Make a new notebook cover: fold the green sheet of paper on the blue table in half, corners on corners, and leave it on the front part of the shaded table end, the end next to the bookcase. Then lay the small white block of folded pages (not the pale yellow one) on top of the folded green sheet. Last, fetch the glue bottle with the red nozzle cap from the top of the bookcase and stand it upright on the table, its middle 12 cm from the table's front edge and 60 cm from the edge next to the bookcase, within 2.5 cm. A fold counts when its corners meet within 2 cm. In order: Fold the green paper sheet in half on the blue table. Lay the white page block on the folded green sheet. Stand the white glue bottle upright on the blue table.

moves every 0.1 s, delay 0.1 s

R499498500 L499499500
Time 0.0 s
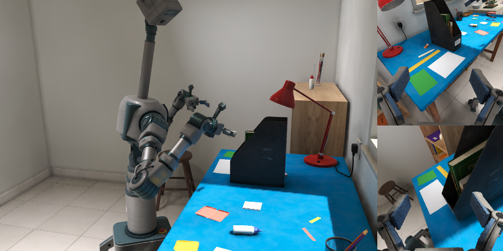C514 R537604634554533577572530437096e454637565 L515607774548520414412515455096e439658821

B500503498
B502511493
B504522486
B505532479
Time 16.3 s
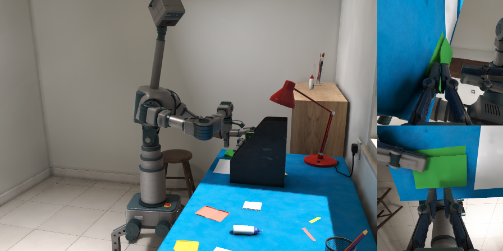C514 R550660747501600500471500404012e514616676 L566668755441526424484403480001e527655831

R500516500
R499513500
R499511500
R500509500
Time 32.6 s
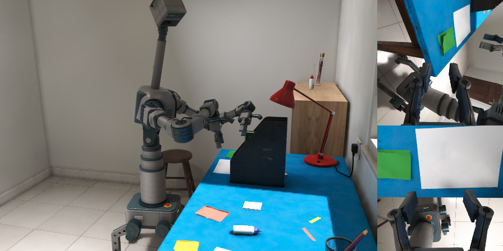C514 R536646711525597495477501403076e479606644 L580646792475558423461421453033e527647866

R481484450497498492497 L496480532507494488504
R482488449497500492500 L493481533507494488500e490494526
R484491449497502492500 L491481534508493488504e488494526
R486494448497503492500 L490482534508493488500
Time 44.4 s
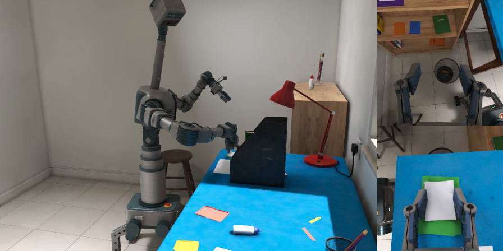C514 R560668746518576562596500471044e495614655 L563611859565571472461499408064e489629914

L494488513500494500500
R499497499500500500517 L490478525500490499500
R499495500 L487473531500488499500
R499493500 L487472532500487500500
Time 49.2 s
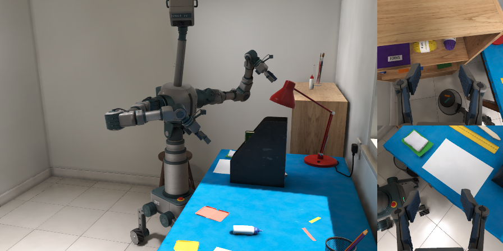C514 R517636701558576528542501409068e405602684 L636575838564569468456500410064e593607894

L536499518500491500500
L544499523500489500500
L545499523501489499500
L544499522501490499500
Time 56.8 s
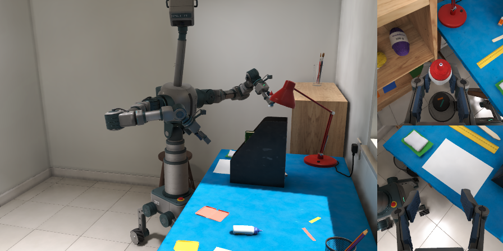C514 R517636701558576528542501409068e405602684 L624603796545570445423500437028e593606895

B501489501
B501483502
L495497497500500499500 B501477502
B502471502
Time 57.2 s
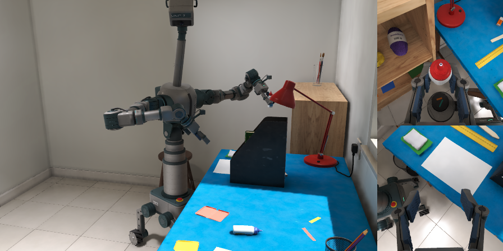C514 R514636698558577528542500409068e400602679 L621604793545570445423499436028e588605891

B502466502
L498497499 B502461503
B503457504
B504453504
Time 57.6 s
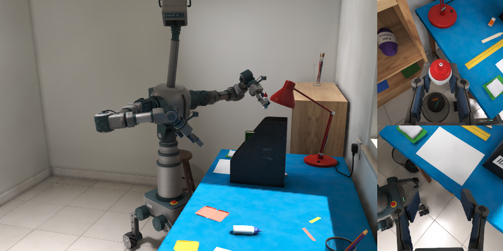C514 R504636687558576528543501410068e390602666 L610604783546570445423500436028e576605880

B503448504
B503443504
B504440504
B504436505
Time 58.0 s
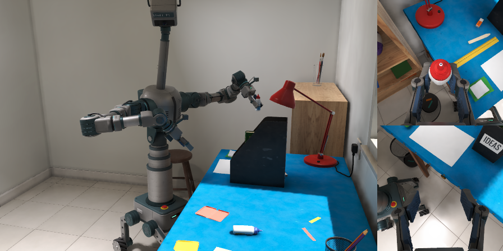C514 R490636670558576529544500410068e376602648 L594604768547570445424500435028e559605863

B504433505
B504431505
B505429505
B505428506
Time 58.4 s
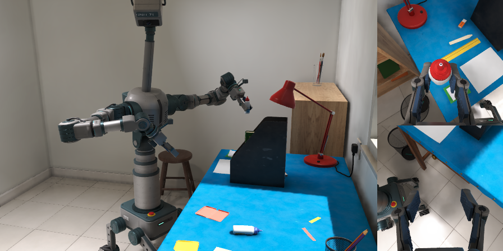C514 R472636649557576530546501411068e358602624 L575603748547570446425500434028e538605843

B505427506
B505427506
B505425505
B504426505
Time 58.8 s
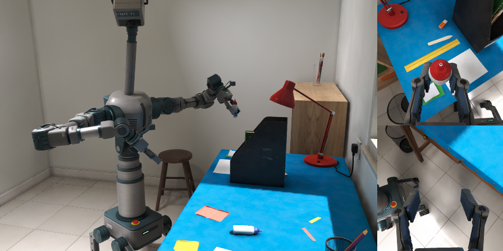C514 R453636626557576531547501412068e340602599 L555603726548570447426500432028e515606820

B504427506
B505428506
B505429505
B504431505
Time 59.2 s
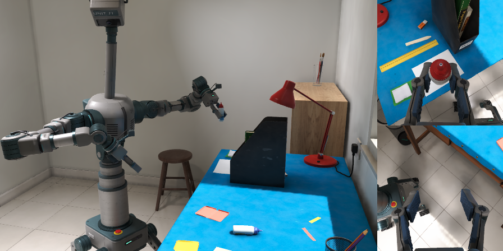C514 R435636602556576532549501413068e322602573 L534603704549570448427500431028e494606798

B504435505
B504437505
B504440505
B504444504
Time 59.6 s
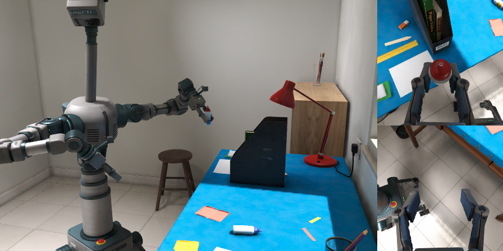C514 R419636581556576533550501413068e307602551 L516603684550570449429500430028e475606778

B503448504
B503452504
B503457503
B503462503
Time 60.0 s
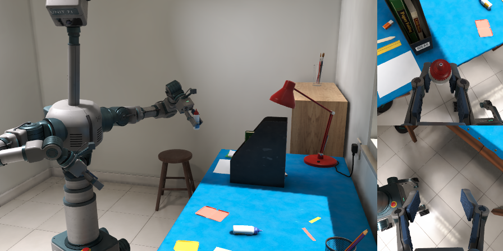C514 R406636564556576533551501414068e295602534 L503603668551570449429500429028e461606763

B502467503
B501472502
B501478501
B501484501
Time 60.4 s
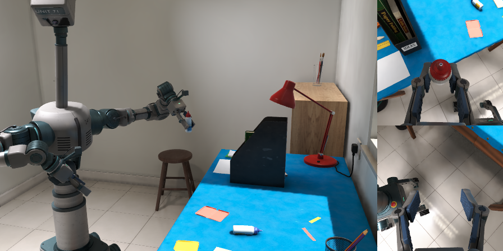C514 R398636553555576534552501414068e289602523 L494603659551570450430500429028e453607754

B501490501
B500495500
hold
hold
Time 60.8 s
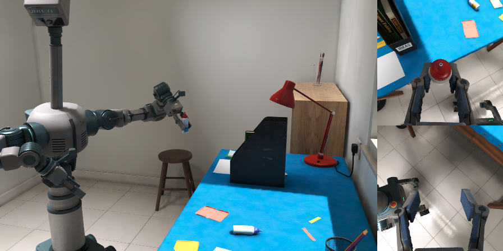C514 R396636550555576534552501414068e287602521 L492603656551570450430500429028e451607751

hold
hold
hold
hold
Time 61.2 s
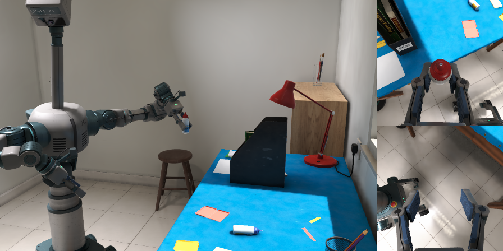C514 R397636551555576534552501414068e287602521 L493603656551570450430500429028e451606752

hold
L511514490500499500500
L524530480500497500500
L530536477500496499500
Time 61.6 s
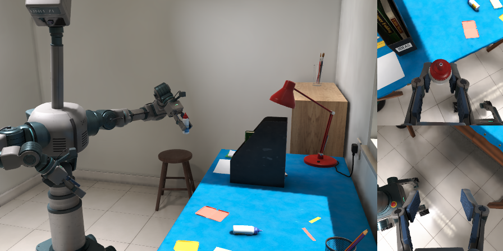C514 R396636551555576534552500414068e287602521 L496608653551570451431500428028e451598752

L529535478500497499500e505443484
L528535478499497499500e512452473
L529536477499497499500e518463464
L529536477500497499500e522474459
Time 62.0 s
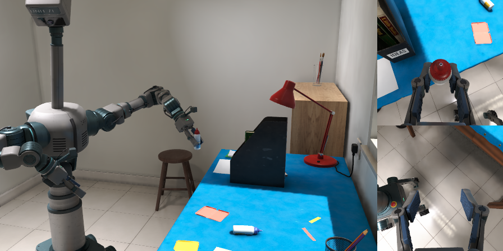C514 R397636551555576534552500414068e287602521 L509624642555570454435500424028e455577742

L529536477500497500500
L529535477499496500500
L528536479499497499500
L527538483499498499500
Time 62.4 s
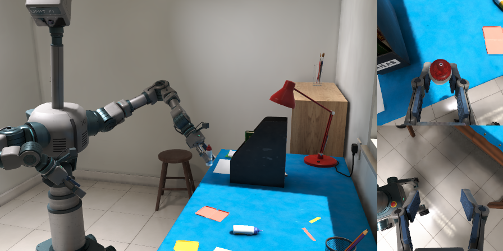C514 R397636551555576534552500414068e287602521 L522640631556570456439500421028e464573723

L525540488
L520538494500499499500
L514533498
L507525500
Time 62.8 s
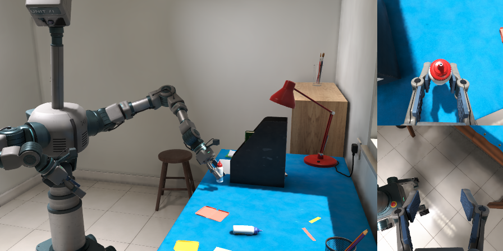C514 R397636551555576534552501414068e287602521 L532658626558570457440500420028e470581713

L502517501
L499509501
L499502501
hold
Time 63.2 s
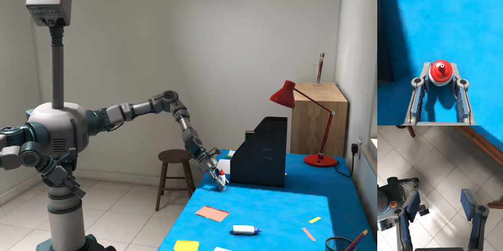C514 R397636551555576534552501414068e287602521 L533665625558569457440500420027e471584712

hold
L499500501
L499501501
hold
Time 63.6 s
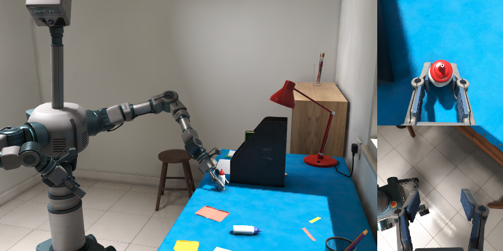C514 R397636551555576534552501414068e287602521 L533665626558569457440500420027e472585712

L500499500
hold
hold
L499500501
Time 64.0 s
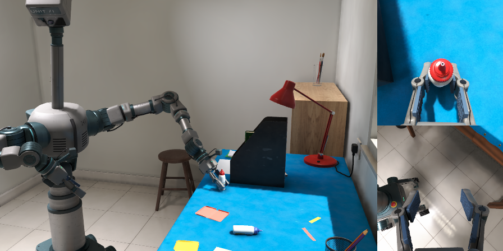C514 R397636551555576534552501414068e287602521 L533666625558569457440500420027e472585711

L499501501
hold
hold
L499500501500500500529
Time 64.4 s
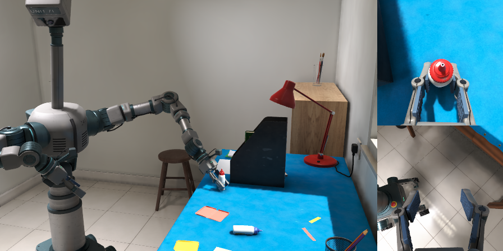C514 R396636551555576534552501414068e287602521 L533666626558569457440500420027e472585712

L497498501
L490491506
L483482511
L479478514
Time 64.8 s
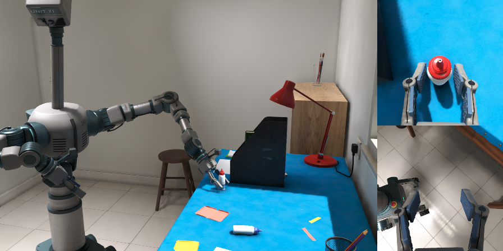C514 R397636551555576534552501414068e287602521 L531664627558569457440500420056e470584717

L478477515e489489522
L476472515e487489524
L474467516500500501500
L475465517
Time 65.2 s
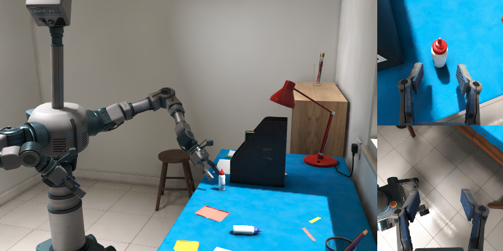C514 R397636551555576534552501414068e287602521 L521653634558569457440500420056e464581729

L476467516
L480472513
L484478510
L491487506
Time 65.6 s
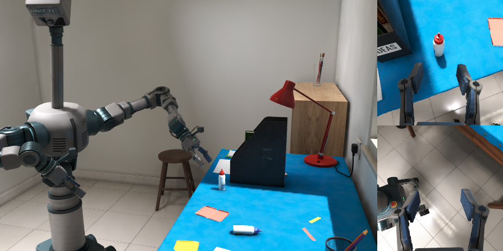C514 R397636551555576534552501414068e287602521 L512640641558569457440500420056e458583740

hold
L499498500
hold
L501500500
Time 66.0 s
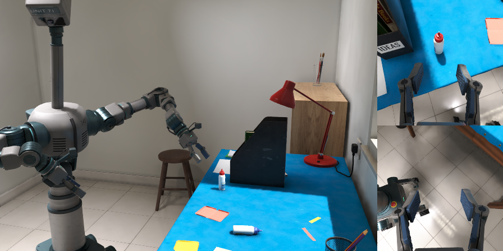C514 R397636551555576534552501414068e287602521 L511638642558570457440500420056e457583741

L512513493
L525528484500500499503
L531537479
L531536479
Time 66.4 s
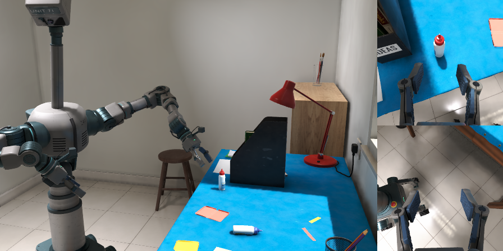C514 R397636551555576534552500414068e287602521 L518647637558569457440500420059e464580729

L528531481
L526526483500500500495
L521520486
L516513489
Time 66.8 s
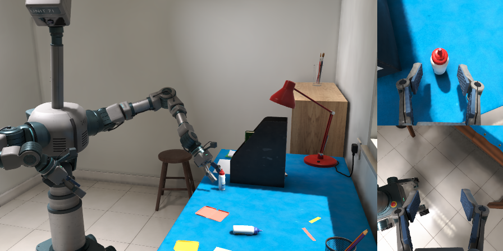C514 R397636551555576534552501414068e287602521 L530661628557570457440500420057e470582714

L508506494
L502500499
hold
hold
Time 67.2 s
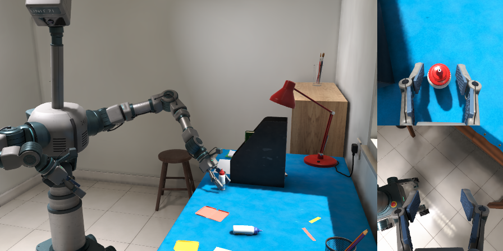C514 R397636551555576534552501414068e287602521 L533664625558570457440500420054e471583711

hold
hold
L499498500500500500470
hold
hold
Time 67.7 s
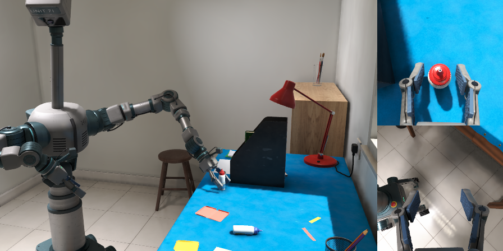C514 R397636551555576534552501414068e287602521 L533664625558570457440500420042e471583711

hold
hold
hold
L499495500500500499496
L499488499
